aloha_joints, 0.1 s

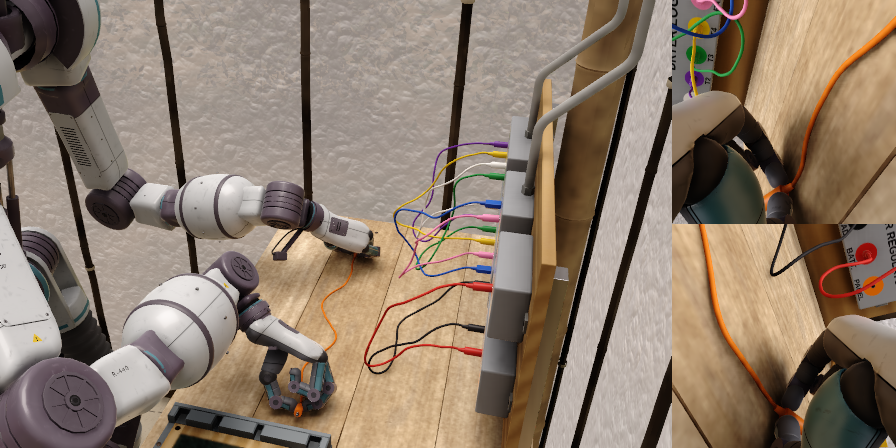R joints 49 46 -87 118 -2 -102 67, 499 -237 6, 3 -59 -81, 100 -4 7, 0, tips 24 45 132, 27 72 135, 9 56 78. L joints 8 16 -20 110 -27 -67 -1, 603 250 7, 23 62 -75, -96 27 -7, 0, tips 24 -44 132, 28 -70 135, 9 -56 79. Torso joints 569. Base. Camera 571 -1038 872, -1 85 -52, 100 2 0
[0.132, 0.272, -0.342, 1.924, -0.464, -1.174, -0.023, 0.00, 0.024, -0.044, 0.132, 0.028, -0.070, 0.135, 0.009, -0.056, 0.079, 0.863, 0.799, -1.524, 2.068, -0.039, -1.785, 1.172, 0.00, 0.024, 0.045, 0.132, 0.027, 0.072, 0.135, 0.009, 0.056, 0.078, 0.569, 0.000, 0.000, 0.000]

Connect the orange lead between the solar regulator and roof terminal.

[0.131, 0.258, -0.405, 1.877, -0.690, -1.165, -0.001, 0.00, 0.026, -0.054, 0.128, 0.029, -0.059, 0.129, 0.009, -0.056, 0.079, 0.885, 0.743, -1.582, 2.024, -0.102, -1.887, 1.082, 0.00, 0.025, 0.048, 0.131, 0.028, 0.068, 0.133, 0.009, 0.056, 0.078, 0.569, 0.000, 0.000, 0.000]
